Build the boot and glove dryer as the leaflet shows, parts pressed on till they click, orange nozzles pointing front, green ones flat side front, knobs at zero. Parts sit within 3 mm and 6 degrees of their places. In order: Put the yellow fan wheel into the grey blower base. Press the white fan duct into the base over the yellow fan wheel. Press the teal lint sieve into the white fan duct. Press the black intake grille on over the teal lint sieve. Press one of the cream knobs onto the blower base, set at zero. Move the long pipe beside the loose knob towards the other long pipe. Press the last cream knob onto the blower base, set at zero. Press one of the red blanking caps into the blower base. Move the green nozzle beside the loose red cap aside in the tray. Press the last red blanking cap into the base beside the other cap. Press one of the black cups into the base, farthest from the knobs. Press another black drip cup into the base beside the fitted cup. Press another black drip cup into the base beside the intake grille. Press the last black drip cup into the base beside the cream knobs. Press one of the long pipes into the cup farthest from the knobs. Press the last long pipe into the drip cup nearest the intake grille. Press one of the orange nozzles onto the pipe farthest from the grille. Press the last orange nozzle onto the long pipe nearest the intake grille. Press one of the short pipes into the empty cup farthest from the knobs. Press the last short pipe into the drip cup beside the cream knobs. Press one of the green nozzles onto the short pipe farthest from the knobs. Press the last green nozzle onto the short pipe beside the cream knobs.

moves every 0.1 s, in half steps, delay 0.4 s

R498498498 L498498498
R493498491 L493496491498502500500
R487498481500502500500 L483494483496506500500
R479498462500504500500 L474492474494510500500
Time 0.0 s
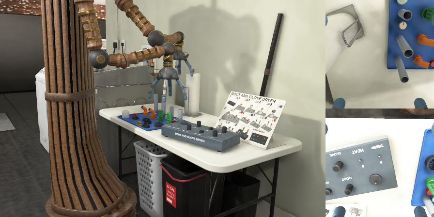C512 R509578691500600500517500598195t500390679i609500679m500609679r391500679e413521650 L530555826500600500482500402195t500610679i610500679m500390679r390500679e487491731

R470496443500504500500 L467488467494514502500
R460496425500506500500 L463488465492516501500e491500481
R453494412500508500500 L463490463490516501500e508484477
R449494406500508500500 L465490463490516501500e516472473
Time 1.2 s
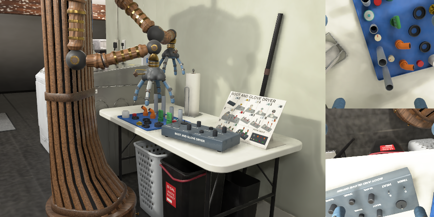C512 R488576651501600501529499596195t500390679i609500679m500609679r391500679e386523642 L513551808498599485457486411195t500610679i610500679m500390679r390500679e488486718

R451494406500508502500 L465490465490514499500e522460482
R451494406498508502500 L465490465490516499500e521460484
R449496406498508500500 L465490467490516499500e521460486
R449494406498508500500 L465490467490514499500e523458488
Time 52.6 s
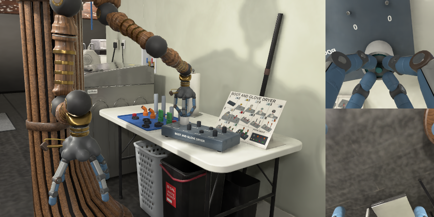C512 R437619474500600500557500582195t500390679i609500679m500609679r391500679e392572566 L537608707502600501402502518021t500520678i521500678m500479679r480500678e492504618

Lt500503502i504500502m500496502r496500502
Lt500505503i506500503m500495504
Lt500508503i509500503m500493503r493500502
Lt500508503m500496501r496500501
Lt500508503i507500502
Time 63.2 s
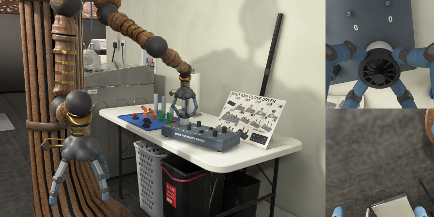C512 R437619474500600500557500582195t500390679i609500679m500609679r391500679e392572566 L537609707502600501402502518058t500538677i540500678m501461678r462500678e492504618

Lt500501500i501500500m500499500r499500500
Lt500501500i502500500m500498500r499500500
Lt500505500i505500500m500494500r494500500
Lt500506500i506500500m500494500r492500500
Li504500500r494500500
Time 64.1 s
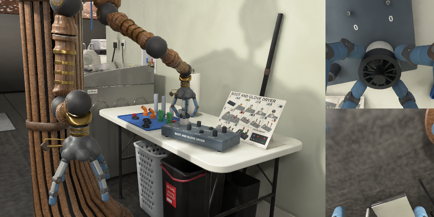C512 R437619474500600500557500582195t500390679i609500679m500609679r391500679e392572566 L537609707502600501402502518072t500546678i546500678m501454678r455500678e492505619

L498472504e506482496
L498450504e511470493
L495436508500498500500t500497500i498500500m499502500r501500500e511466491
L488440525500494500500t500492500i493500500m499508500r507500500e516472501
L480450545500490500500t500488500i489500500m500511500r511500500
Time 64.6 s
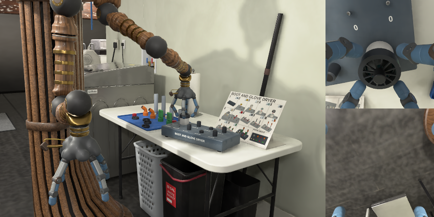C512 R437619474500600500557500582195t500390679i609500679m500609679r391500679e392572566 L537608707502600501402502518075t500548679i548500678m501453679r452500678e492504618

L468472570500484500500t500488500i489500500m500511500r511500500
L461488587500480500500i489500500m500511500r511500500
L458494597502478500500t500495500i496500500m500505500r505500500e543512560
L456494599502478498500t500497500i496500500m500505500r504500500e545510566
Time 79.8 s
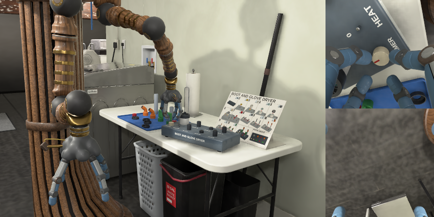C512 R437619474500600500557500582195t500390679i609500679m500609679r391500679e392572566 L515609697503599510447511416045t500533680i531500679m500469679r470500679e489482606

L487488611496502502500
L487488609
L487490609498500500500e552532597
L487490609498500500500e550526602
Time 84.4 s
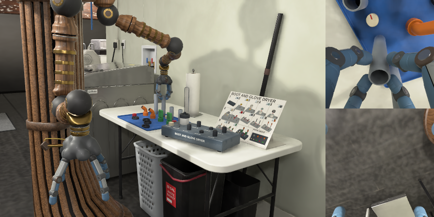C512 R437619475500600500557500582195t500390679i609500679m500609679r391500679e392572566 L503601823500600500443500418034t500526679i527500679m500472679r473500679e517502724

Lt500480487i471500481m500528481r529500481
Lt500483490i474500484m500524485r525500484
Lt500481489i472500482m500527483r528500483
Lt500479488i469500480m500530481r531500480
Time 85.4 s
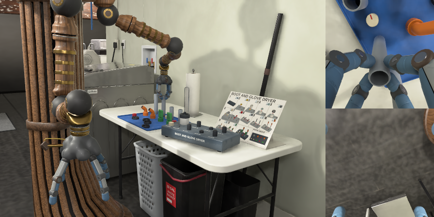C512 R437619475500600500557500582195t500390679i609500679m500609679r391500679e392572566 L503601823500600500443500418025t500522678i523500678m500477678r478500678e517502724

L492436499500502500500e512470499
L480444504500508500500e507474507
L465466511500514500500e499490516
L446494520498522502500e486512529
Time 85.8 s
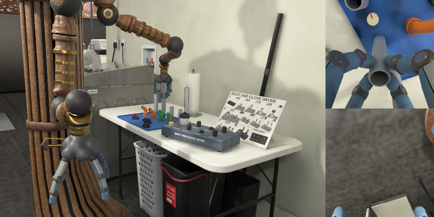C512 R437619475500600500557500582195t500390679i609500679m500609679r391500679e392572566 L503597823500600500443500418025t500522678i523500678m500477678r478500678e518501724

L436516525498528502500e477524536
L442540523500526500500e475532532
L457552517500518498500e476534524
L473546506500510500500e481530513
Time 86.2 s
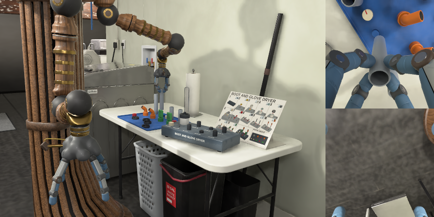C512 R437619475500600500557500582195t500390679i609500679m500609679r391500679e392572566 L497588825500600500437500422025t500522678i523500678m500477678r478500678e520496725

L490530501e490518503
L496522498
L496514498
L496506498
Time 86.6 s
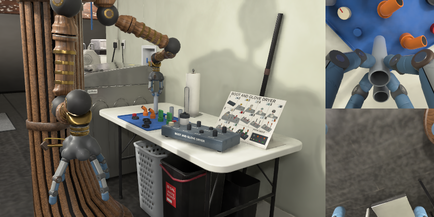C512 R437619475500600500557500582195t500390679i609500679m500609679r391500679e392572566 L486597830500600499425499434025t500522678i523500678m500477678r478500678e514503732

hold
L498500498
hold
Lt500483490i475500485m500524486r525500485
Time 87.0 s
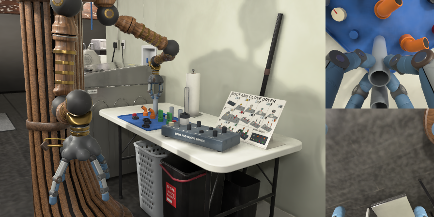C512 R437619475500600500557500582195t500390679i609500679m500609679r391500679e393572566 L486602830500600499424499435025t500522678i523500678m500477678r478500678e512506733

Lt500494497i491500496m500509496r509500496
L498500500t500501500i501500500m500499500r499500500
Lt500501500i501500500m500499500r499500500
Lt500501500i501500500m500499500r499500500
Lt500502500i502500500m500498500r498500500
Lt500505500i505500500m500495500r495500500
Lt500506500i506500500m500494500r494500500
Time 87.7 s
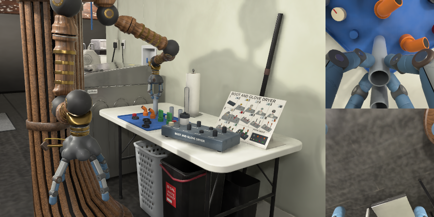C512 R437619475500600500557500582195t500390679i609500679m500609679r391500679e392572566 L486602830500600499424499435029t500524678i524500679m500475678r476500678e512506733

Lt500504500i504500500m500496500
hold
hold
hold
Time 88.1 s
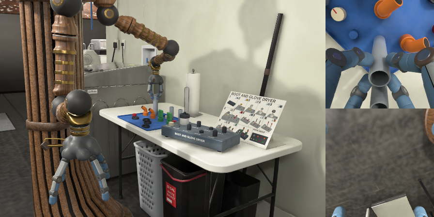C512 R437619475500600500557500582195t500390679i609500679m500609679r391500679e392572566 L486602830500600499424499435036t500528678i528500679m500472678r473500678e512506733

L498484498
L498468498
L498446498
L498428498e516466497
L500422498500502500500e518458497
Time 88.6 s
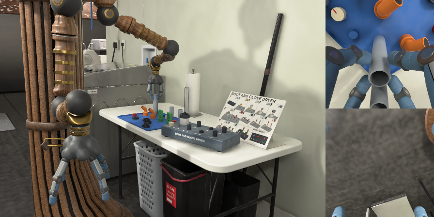C512 R437619475500600500557500582195t500390679i609500679m500609679r391500679e392572566 L486602830500600499424499435041t500530678i531500679m500469678r469500679e512506733

L502430494500506500500e516466495
L509454489500512500500
L517478483500518500500
L526500476498524500500
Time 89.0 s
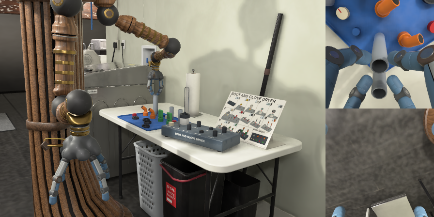C512 R437619475500600500557500582195t500390679i609500679m500609679r391500679e392572566 L486591830500600499424500435041t500530678i531500679m500469678r469500679e515501732

L535516469500530500500
L539524465500534500500e508518456
L541528463500538500500e506518456
L539536463500538500500e502526456
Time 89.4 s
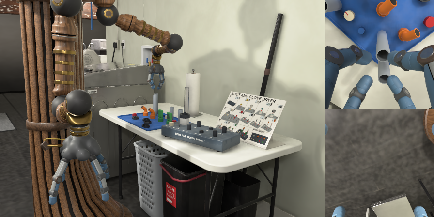C512 R437619475500600500557500582195t500390679i609500679m500609679r391500679e392572566 L488581827500600500419500441041t500530678i531500679m500469678r469500679e518497729

L539546463500536498500e497534458
L541560463500536498500e495534459
L539572465500536500500
L533586469500530500500
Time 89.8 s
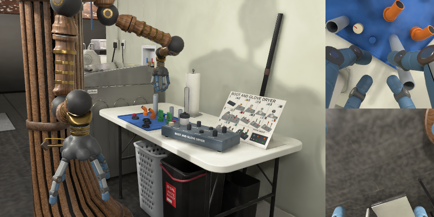C512 R437619475500600500557500582195t500390679i609500679m500609679r391500679e392572566 L497586820500600500407499464041t500530678i531500679m500469678r469500679e519501720

L524592476500522498500e479546482
L511588489502512498500e480538496
L502576496502504498500e480534504
L498556500e483526507
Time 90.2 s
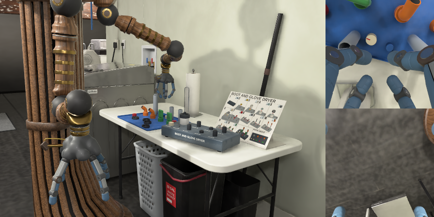C512 R437619475500600500557500582195t500390679i609500679m500609679r391500679e392572566 L506600813499600499400499491041t500530678i531500679m500469678r469500679e518509712

L498534500
L496514498
L498502498
hold
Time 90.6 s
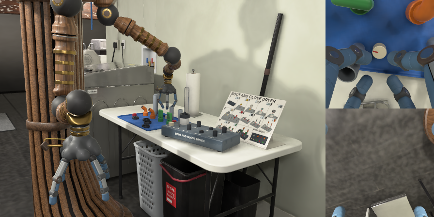C512 R437619475500600500557500582195t500390679i609500679m500609679r391500679e392572566 L510619809499600500400499503041t500530678i531500679m500469678r469500679e513518711

hold
L498514500
L500530500
L498540500
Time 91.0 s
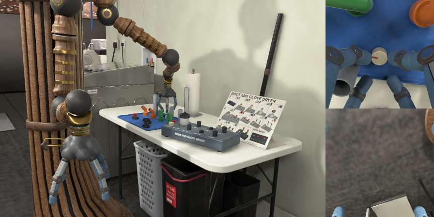C512 R437619475500600500557500582195t500390679i609500679m500609679r391500679e392572566 L510624809500600500400500502041t500530678i531500679m500469678r469500679e511520711

L498538500e487512511
L496530500
L498520500
L498510498
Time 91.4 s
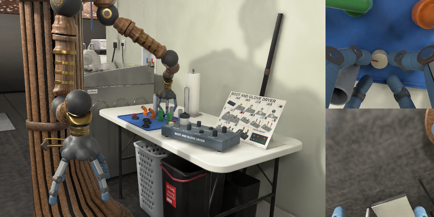C512 R437619475500600500557500582195t500390679i609500679m500609679r391500679e392572566 L510629810500600500400500502041t500530678i531500679m500469678r469500679e510522712

hold
hold
Lt500498500i498500500m500502500r502500500
Lt500492500i492500500m500507500r508500500
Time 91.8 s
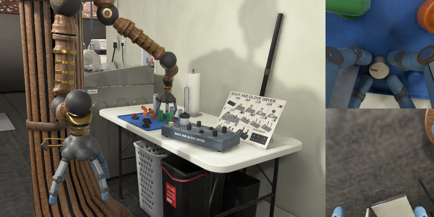C512 R437619475500600500557500582195t500390679i609500679m500609679r391500679e392571566 L510635810500600500400500502041t500530678i531500679m500469678r469500679e508524714

Lt500498499i497500499m500502499r503500499
Lt500490495i484500492m500515493r516500492
Lt500497500i497500500m500503500r503500500
Lt500503502i503500502m500497502r497500502
Lt500494497i488500494m500511495r512500494
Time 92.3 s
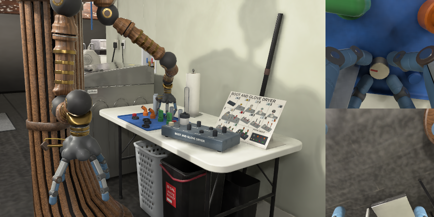C512 R437619475500600500557500582195t500390679i609500679m500609679r391500679e392571566 L510635810500600500400500502036t500527679i528500679m500471679r471500679e508525714

Lt500483489i473500482m500526483r527500483
Lt500477485i466500476m500533477r534500476
Li467500478m500531479r532500478
Lt500479487i468500479m500530480
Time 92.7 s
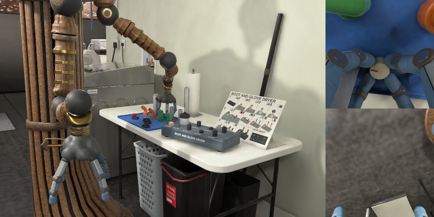C512 R437619475500600500557500582195t500390679i609500679m500609679r391500679e392571566 L510635810500600500400500502030t500524678i525500678m500475678r475500678e508525714

hold
hold
L498486498
L498470500
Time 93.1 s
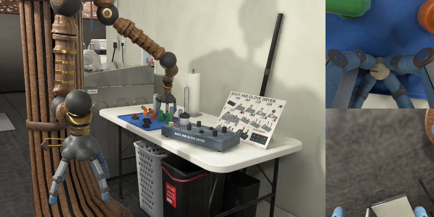C512 R437619475500600500557500582195t500390679i609500679m500609679r391500679e392571566 L510635810500600500400500502025t500522676i522500676m500478676r478500676e508525714

L498446500e519478491
L498426498e525468488
L500408498e529462484
L500400496e529458484
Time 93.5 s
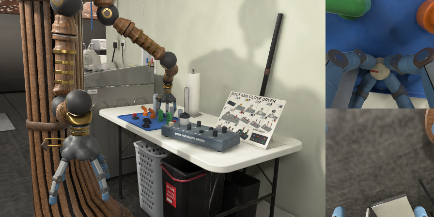C512 R437619475500600500557500582195t500390679i609500679m500609679r391500679e392571566 L510633810500600500400500502025t500522676i522500676m500478676r478500676e508524713

L499408486498494500500e528460478
L502424472498488500500e527462468
L506450452498480502500
L509472435498472502500
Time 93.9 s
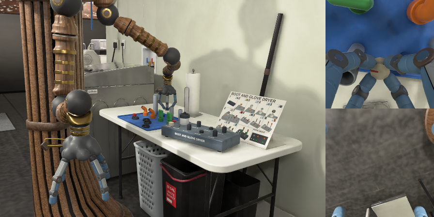C512 R437619475500600500557500582195t500390679i609500679m500609679r391500679e392572566 L510617809500600501400500502025t500522676i522500676m500478676r478500676e513518710

L510486423498466500500e516478427
L509490416500464500500e514474423
L509490414500464502500e512470423
L511490415498464502500
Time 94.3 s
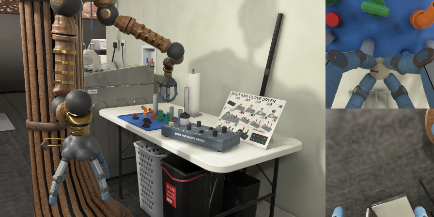C512 R437619475500600500557500582195t500390679i609500679m500609679r391500679e392572566 L511603802500600500400500491025t500522676i522500676m500478676r478500676e519510702

L511492417498462500500
L509492416498462500500
L511492417498464502500e502462428
L511492417498464502500e500458430
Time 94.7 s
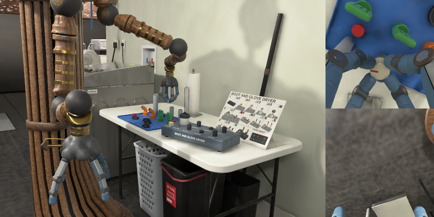C512 R437619474500600500557500582195t500390679i609500679m500609679r391500679e392572566 L513600784501600501407501464025t500522676i522500676m500478676r478500676e522505685

L511492417498464500500e496458429
L511492417498464500500e492460429
L511492417498464502500e490458431
L511492419500464502500e487454433
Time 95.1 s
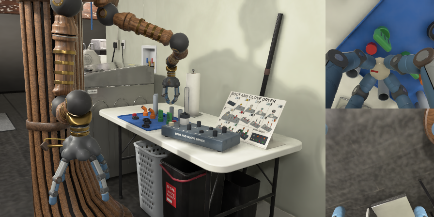C512 R437619474500600500557500582195t500390679i609500679m500609679r391500679e392572566 L516599765501600501421501439025t500522676i522500676m500478676r478500676e522498668

L511492419500464500500i469501479m501530480r532499478e485450435
L511492417498464500500
L511492419498462500500
L511492419500464500500
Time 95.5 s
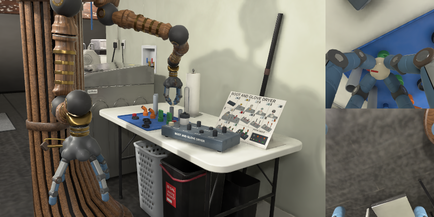C512 R437619474500600500557500582195t500390679i609500679m500609679r391500679e392572566 L519597746500600500441500419025t500522676i522500676m500478676r478500676e520489652

L509492418500464502500e474450444
L511492419498464502500e476444448
L511494419498464500500e474448452
L511498419498464500500e470456451
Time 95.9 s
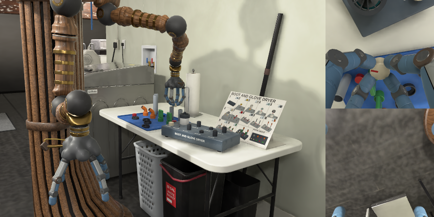C512 R437619474500600500557500582195t500390679i609500679m500609679r391500679e392572566 L521596728501600501467501406025t500522676i522500676m500478676r478500676e516478638

L511502419500464500500e469460457
L510510421500464500500e471464462
L510528423498464500500e465500459
L510548427498468500500e456538452
